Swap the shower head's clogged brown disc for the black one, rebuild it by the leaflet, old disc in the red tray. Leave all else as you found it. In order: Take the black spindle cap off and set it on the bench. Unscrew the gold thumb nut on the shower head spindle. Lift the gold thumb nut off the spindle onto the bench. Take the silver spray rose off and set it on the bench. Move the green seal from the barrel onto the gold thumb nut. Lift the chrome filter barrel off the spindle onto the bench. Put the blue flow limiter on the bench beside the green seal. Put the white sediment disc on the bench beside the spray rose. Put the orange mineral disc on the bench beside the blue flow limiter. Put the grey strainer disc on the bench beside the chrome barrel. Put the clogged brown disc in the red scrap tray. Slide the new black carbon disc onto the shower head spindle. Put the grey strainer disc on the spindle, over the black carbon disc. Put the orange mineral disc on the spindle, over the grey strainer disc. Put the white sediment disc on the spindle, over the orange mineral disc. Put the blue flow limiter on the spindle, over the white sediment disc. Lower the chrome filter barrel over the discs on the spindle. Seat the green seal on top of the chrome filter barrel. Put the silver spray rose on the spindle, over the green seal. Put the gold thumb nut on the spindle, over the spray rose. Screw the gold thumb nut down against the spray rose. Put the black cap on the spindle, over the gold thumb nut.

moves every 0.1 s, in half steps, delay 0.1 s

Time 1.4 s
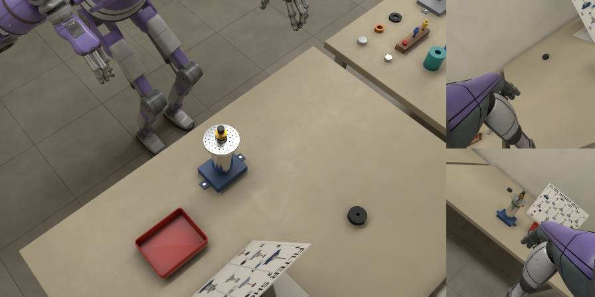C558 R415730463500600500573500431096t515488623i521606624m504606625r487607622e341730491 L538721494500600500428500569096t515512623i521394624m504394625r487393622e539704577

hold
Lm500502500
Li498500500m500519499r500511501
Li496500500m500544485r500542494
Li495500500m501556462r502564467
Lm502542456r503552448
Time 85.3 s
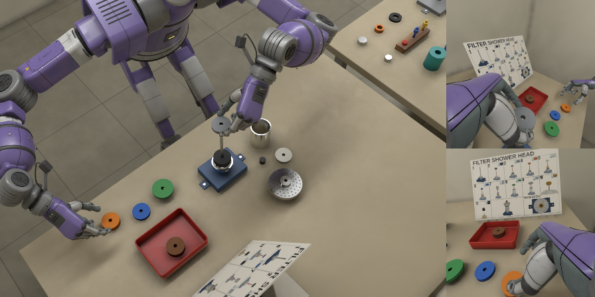C558 R419777372555576535554499416034t515513624i515581625m506543574r490540566e361741446 L498734414436577496493500600026t515483624i515426625m507456567r490458559e564738493

R494522501 L500500500
hold
hold
hold
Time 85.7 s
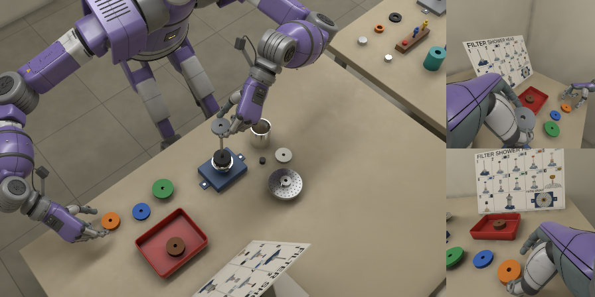C558 R417781372553577536556500417034t515513624i515581625m506543574r490540566e362741446 L498734413436577495493500600026t515483624i515426625m507456567r490458559e564737493

R511506508 L500502500
R522514515 L500504500
R522520515 L500508500
R518522509 L500510500
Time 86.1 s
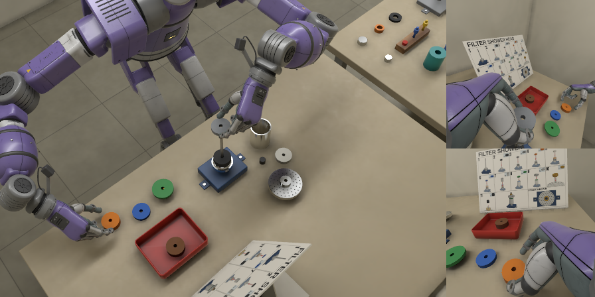C558 R421783374553577536556500417034t515513624i515581625m506543574r490540566e361742447 L498735413436577496493500600026t515483624i515426625m507456567r490458559e564738493

R509522505 L500510500
R505520503 L500510500
hold
R500504500
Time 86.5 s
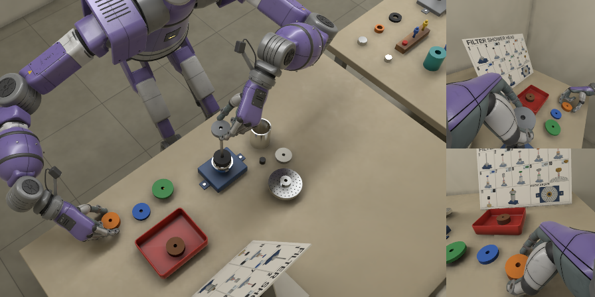C558 R422787375553577536556500417034t515513624i515581625m506543574r490540566e362744447 L498737413436577495493500600026t515483624i515426625m507456567r490458559e564739494

Re498492498
hold
hold
Rt500503500i500497500 L500520500
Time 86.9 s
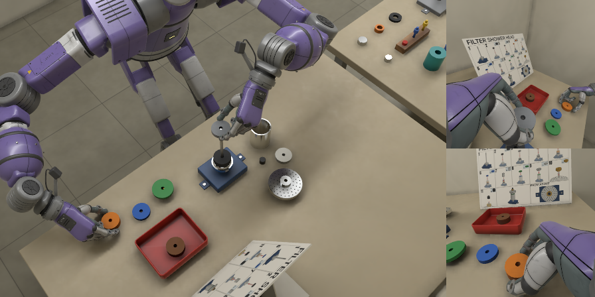C558 R422787375553577536556500417034t515513624i515581625m506543574r490540566e361743447 L498737413436577495493500600026t515483624i515426625m507456567r490458559e564739494

Rt500505500i500495500 L500544500
Rt500505500i500495500 L500560500
Rt500504500i500495500 L500568500
Rt500504500i500495500 L500572500
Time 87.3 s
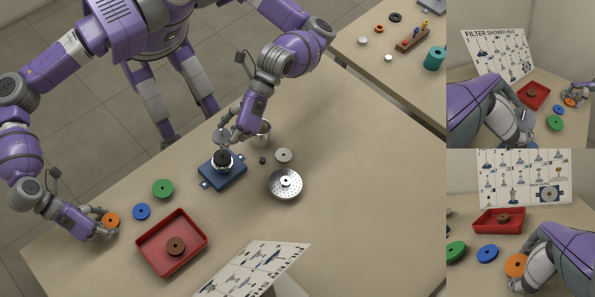C558 R422787375553577536556500417027t515517624i515576625m506543574r490540566e361743447 L498748413436577496493500600026t515483624i515426625m507456567r490458559e564746497

Ri500495500 L500574500
Ri501497500 L500570500
Rt500505499i501494499m500500497r500500497 L500562500e499526518
Ri501495499 L500548500
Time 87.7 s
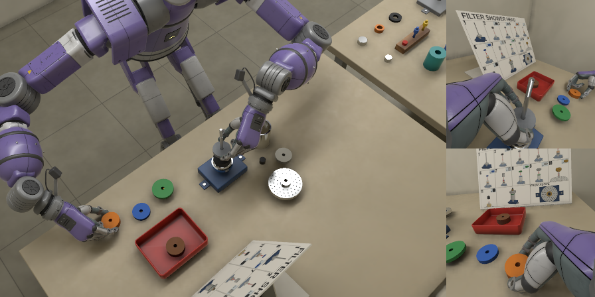C558 R422787375553577536556500417026t515518624i515574626m506543574r490540565e361743447 L498763413436577496493500600026t515483624i515426625m507456567r490458559e563754501

Rt500507499i500493499m500500497r500500497 L500532500
Rm500500497r500500497 L500516500
Rm500500497
Rm500500497r500501497
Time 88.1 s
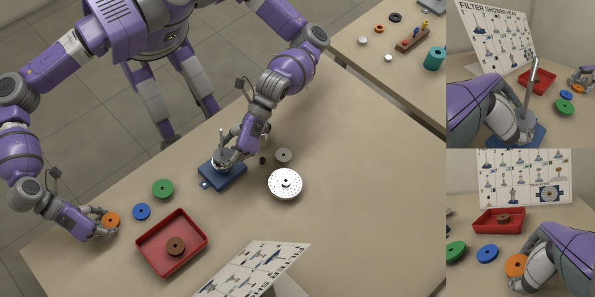C558 R422787375553577536556500417025t515518624i515574626m506544569r490540561e361743447 L498767413436577495493500600026t515482624i515426625m507456567r490458559e563756502

hold
R500496500m500501498 Lt501495500i501504500
R502478502 Lt500498500i500501500
R507454503500498500500 Lt500501500i500499500
R526438512500492500500 Lt500502500i500499500
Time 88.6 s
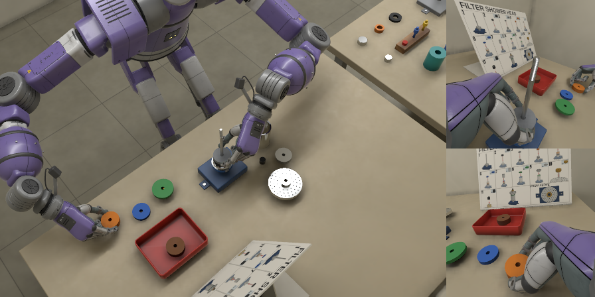C558 R423784375553577536556500417026t515518624i515574626m506544567r490541559e361742447 L498767413436577495493500600027t516483624i515425625m507456567r490458559e563756502

R550430523500488500500 Lt500502500i500498500
R567432530500484500500 Lt500503500i500498500
R574436533500482500500 L502498502t500503500i500497500
R574440535500482500500 L514484502i500497500m500500503r500501503
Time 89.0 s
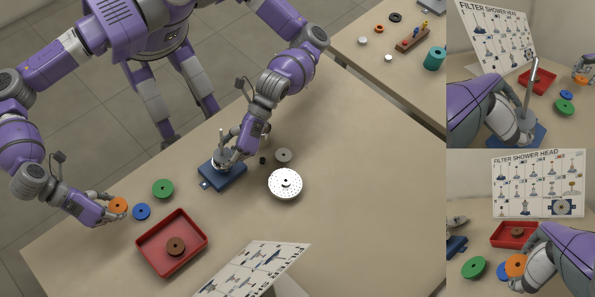C558 R434769381549577541564500423026t515518624i515574626m506545567r490541559e361736444 L498767413436577495493500600031t516485624i515423625m507456567r490458559e563756502

R576438535500482498500 L531468501i500497500m500500505r500501505
R576438537502482498500 L557464504m500500506r500501505
R578438537502482500500 L580468506r500501504
R578440537500482500500 L591488515500494500500m500500503
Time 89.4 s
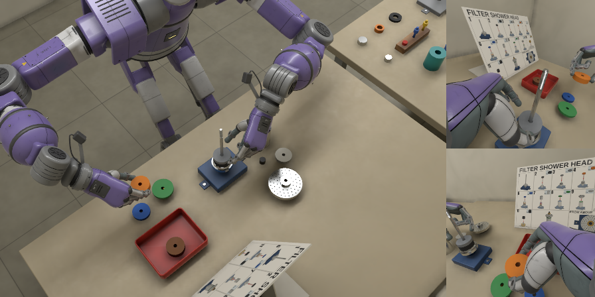C558 R450756389543577547573501432026t515518624i515574626m506545567r490541559e364721438 L507761414436577495493500600034t516487624i515420625m507456572r490459564e567752505

R576440535500482498500e532418471 L593508524500488500500
R574442535500482498500 L590520531500484500500r500500501
R576440537500482500500 L588524533500480500500
R576440535500482500500 L586530534500478500500e523500571
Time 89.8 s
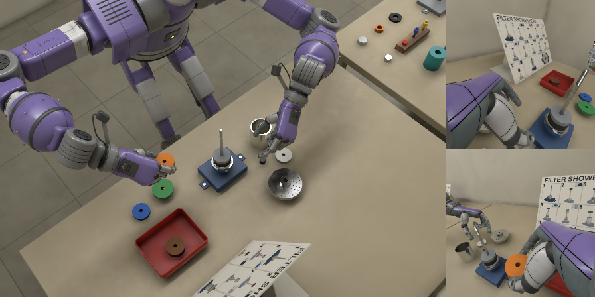C558 R466743397536577553582500443026t515518624i515574626m506545567r490541559e373703432 L527763419437577489483500599034t515487624i515420625m507456574r490460566e573753519

R576442535502482498500e553448474 L584536532500478500500
R578448537502484498500e550470472 L571550528500484500500
R581456538500486500500e552478472 L558562522500488500500
R583474540500492500500e551484474 L536562513
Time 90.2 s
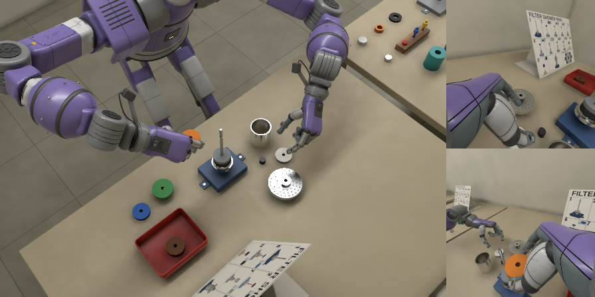C558 R483731406529577557589501454026t515518624i515574626m506545567r490541559e385695426 L544772426439577480469500595034t515487624i515420625m507456574r490460566e576754533

R576494537e545486479 L515548504
R551516527 L502528502
R524530513 L500510500
R507524503
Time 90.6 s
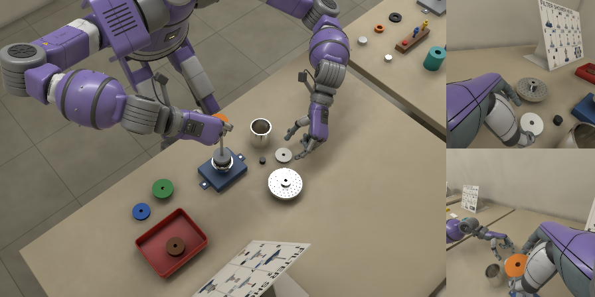C558 R496731413527577558590501456026t515518624i515574626m506545567r490541559e393693422 L547781427439576479468500595034t516487624i515420625m507456574r490460566e575756534

R500510500500500498500
hold
hold
L487506496
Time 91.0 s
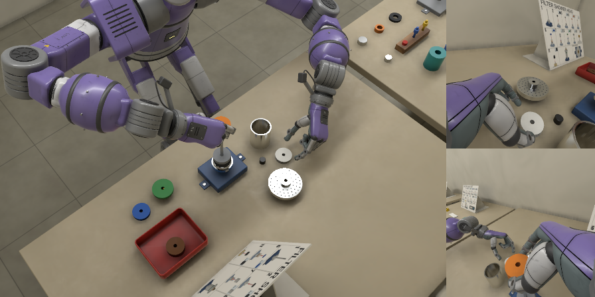C558 R497734413528577558590500456026t515518624i515574626m506545567r490541559e392694422 L547781427439577479468500595034t516487624i515420625m507456574r490460566e575756534

R500502500 L474514492
R500506500 L474520492
R500510500 L481520493
R500510500 L489520496500498500500
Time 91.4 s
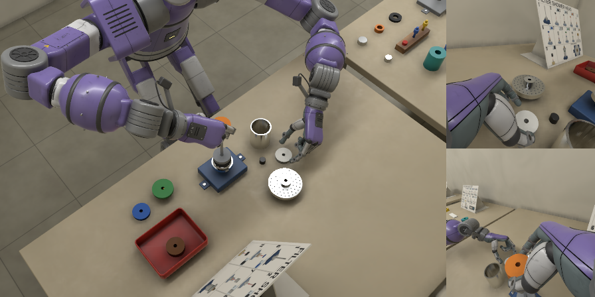C558 R497734413528577558590500456026t515518624i515574626m506545567r490541559e392694422 L543784425439577479468500595034t516487624i515420625m507456574r490460566e573759532

R500510500 L494520499
hold
L500504500
L500500500t499500500
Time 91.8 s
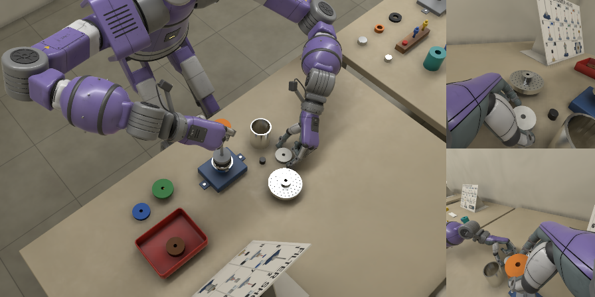C558 R497736413528577558590500456026t515518624i515574626m506545567r490541559e392695422 L542787425439577479467500594034t516487624i515420625m507456574r490460566e573760533

hold
R500504500 Lt499497500i500503500
R500520500 Lt500495500i500505500
R500538500 Li500505500
R500554500 Lt500495500i500505500
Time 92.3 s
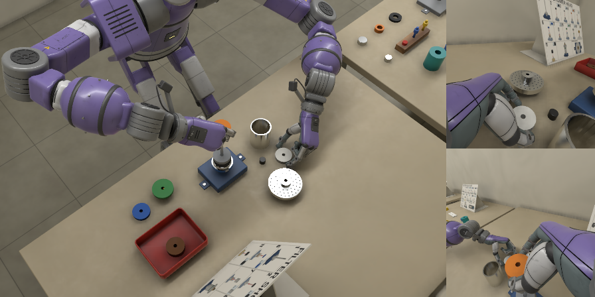C558 R497739413528577558590500456026t515518624i515574626m506545567r490541559e392696421 L542787425439577479467500594029t515484625i515423625m507456574r490460566e573760533

R500564500 Lt499496500i500505500
R498568498 Lt499499500i500501500
R500566498 Lt500495499i501505499m500500498r500500498
R500562500 Lm500500497r500500497
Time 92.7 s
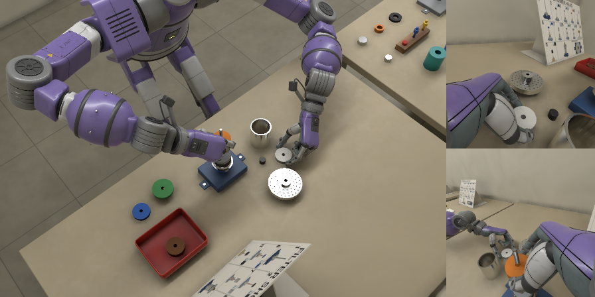C558 R497753413528576558590500456026t515518624i515574626m506545567r490541559e393702419 L542787425439577479467500594027t516483625i515425626m507456574r490460566e573760533

R500556502 Lt500493499i501507499m500500497
R500544500 Lm500500497r500500497
R500528500 Lm500500497r500500497
R500512500 Lm500500497
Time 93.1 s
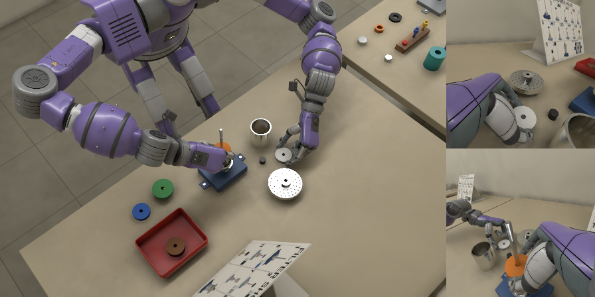C558 R497764413528576558590500456026t515518624i515574626m506545567r490541559e394706417 L542787425439577479467500594026t515482624i515426625m507456570r490460562e573760533

Lm500500497r500499498
hold
hold
R500500500t501503500i501497500 L498474498
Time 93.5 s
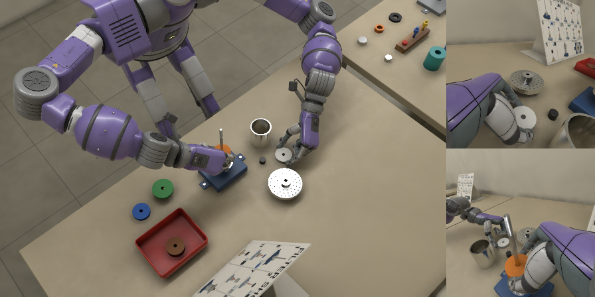C558 R497764413528577558590500456026t515518624i515574626m506545567r490541559e394706417 L542787425439577479467500594026t515482624i515426625m507456567r490459560e573760533

Rt501500500i500499500 L494446499500502500500
Rt500499500i500501500 L479420493500506500500
Rt500498500i500502500 L464408487502510500500
Rt500498500i500502500 L451404485500512500500
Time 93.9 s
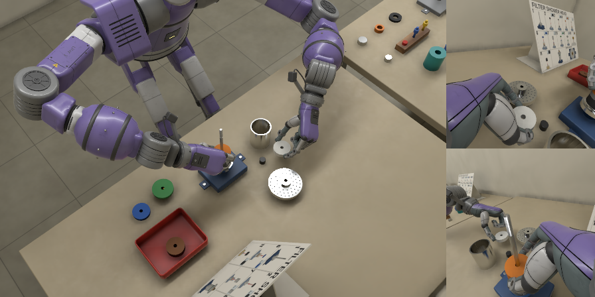C558 R497764413528577558590500456028t515517624i515575626m506545567r490541559e394706417 L537772424439577482471500596026t515482624i515426625m507456567r490459560e574755527

R498498498t500497500i500503500 L447406486500514500500e504462447
R494482487t500496500i500506500m500499503r500499503 L443404484500516500500e501456439
R483466468t500497500i500505500m500499505r500499504 L443406482500514500500
R467464444m500500505r500499505 L443404482500514502500
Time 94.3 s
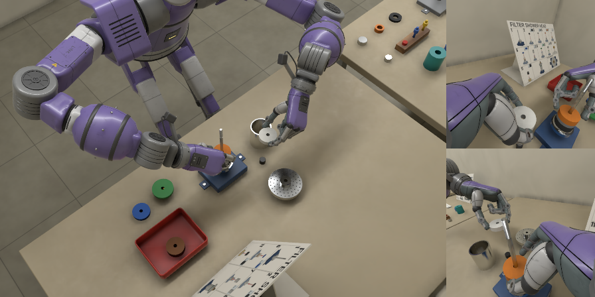C558 R495761409528577558590500456034t515513624i515580626m506544569r490540562e393706418 L525751420437577488481500598026t515482624i515426625m507456567r490459560e574747515

R449474429500502500500m500500504r500500504 L443406482500514502500
R430496436500512500500m500500503 L441412483500514500500t502494499r500500499
R413518448500522500500 L433416482500514500500
R405530460500528500500 L418444478500510500500
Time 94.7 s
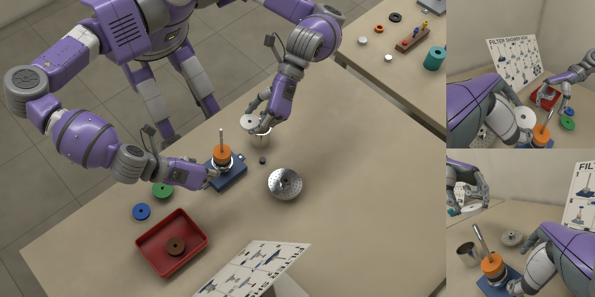C558 R481759396533577555586500449035t515512624i515581626m506544574r490540565e384709422 L512732417436577495492499600026t516482624i515426625m507456567r490459559e570737500

R404534466500528500500 L414478477
R406536468500526502500 L439512485
R406536468500526502500 L469530493
R408534467500524500500 L490526498
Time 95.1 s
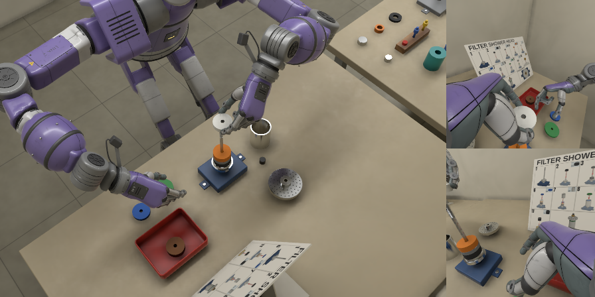C558 R461767388544576547573500432035t515512624i515581626m506544574r490540566e370718432 L498732413436577496493499600026t516482624i515426625m507456567r490459559e564736492

R406534468500524500500
R406538470500526502500
R413540471500526502500
R440542479500518500500
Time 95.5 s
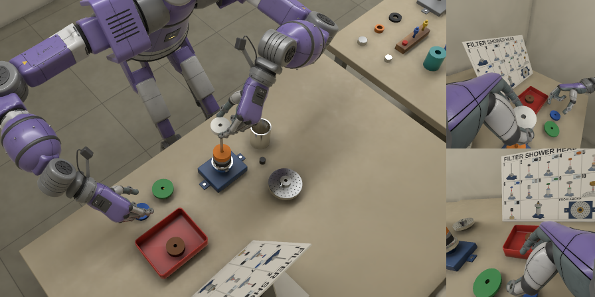C558 R441775381552576538559500419035t515512624i515581626m506544574r490540566e361727442 L498733413436577496493500600026t516482624i515426625m507456567r490459559e564737493

R470542488
R489530496
R498510498
hold
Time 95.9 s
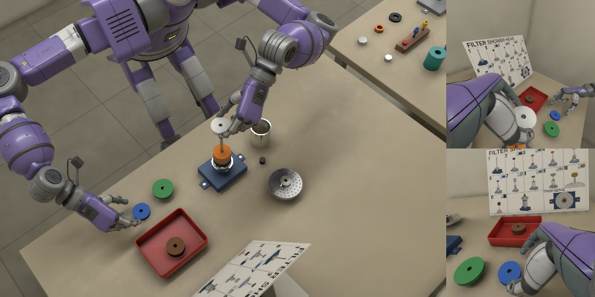C558 R437781379553576536556500417035t515512624i515581626m506544574r490540566e361728443 L498734413436576496493499600026t516482624i515426625m507456567r490459559e564737493

hold
R511506506 L502502500
R520514515500502500500 L502504502
R522520515 L500508502e505498507
R516522512 L500510500
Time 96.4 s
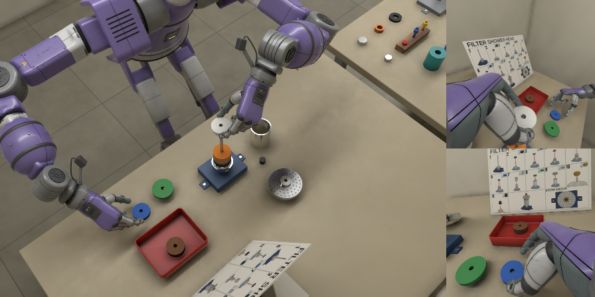C558 R440783381553576536556500417035t515512624i515581626m506544574r490540566e361727443 L498734413436576496493500600026t516482624i515426625m507456567r490459559e565737493

R509522507 L500510500
R505520503 L500512500t499494499
R500512500498500500500
hold
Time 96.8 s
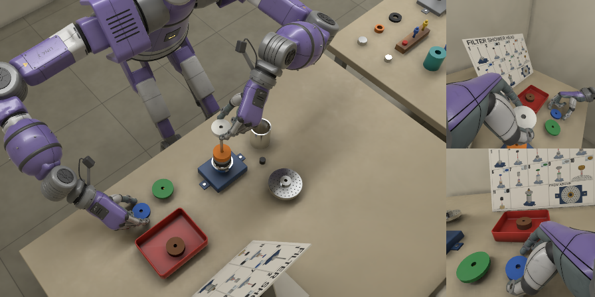C558 R442787382553576536556500417035t515512624i515581626m506544574r490540566e362727442 L498736413436576496493499600026t516482624i515426625m507456567r490459559e565738494

hold
Rt499500500i500499499 L500500500
Rt499503500i500497500 L500504500
Rt499505500i500495500 L500522500
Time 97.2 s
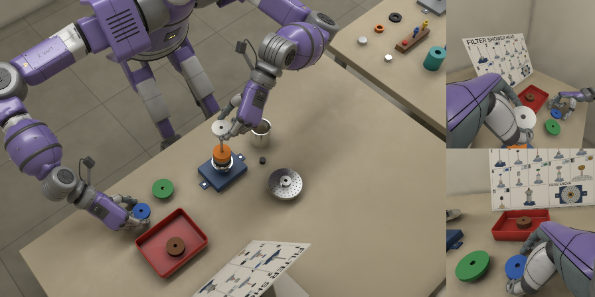C558 R441787382553577535556500417034t516513624i515580625m506544574r490540566e362727442 L498737413436576496493500600026t515482624i515426625m507456567r490459559e565738494

Ri500495500 L500544500
Rt499504500i500495500 L500562500t501494500i500506499
Rt499504500i500495500 L500572500
Rt499504500i500495500 L500574500
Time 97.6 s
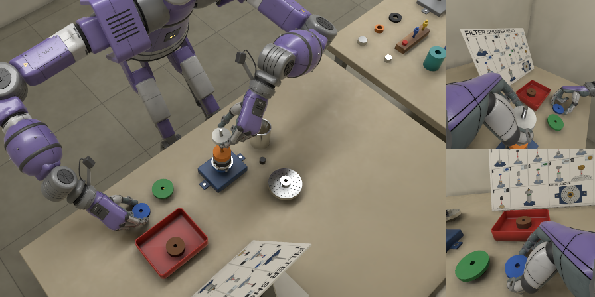C558 R441787382553577535556500417028t516517625i515575626m506544574r490540566e362727442 L498749413436576496493499600026t515482624i515426625m507456567r490459559e565745497

Rt499504500i500495500 L500568500
Rt499503499i500497499 L500552500
Rt499506499i500494499m500500497r500500498 L500532500
Rr500500497 L500516500
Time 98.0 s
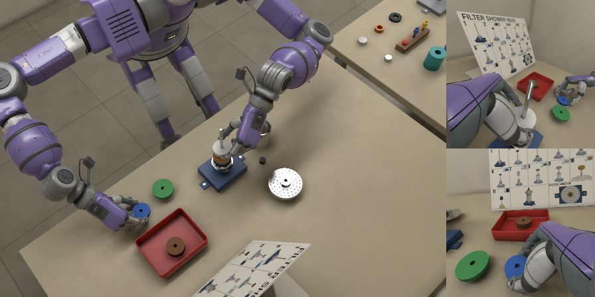C558 R441787382553577535556500417026t516518624i515574625m506544573r490540565e362727442 L498760413436576496493499600026t516482625i515426625m507456567r490459559e564752500

Rt499507499i500493499m500500497
Rm500500497r500500497
hold
R500498500m500500497r500500497 Lt501496500i501504500
R502476502 Lt500499500i500501500
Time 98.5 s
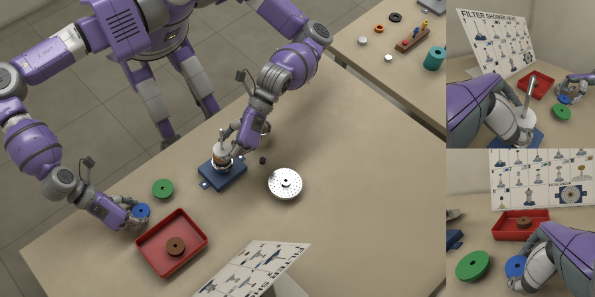C558 R441787382553577535556500417025t515518624i515574625m507544569r490540561e362727442 L498761413436576496493500600026t516482625i515426625m507456567r490459559e564752500

R509448505500498500500 Lt500501500i500499500
R528428514500490500500t501506499m500500498r500501499 Lt500501500i500499500
R548416523500484500500 Lt500502500i500498500
R563414529500478500500 Lt500503500i500498500
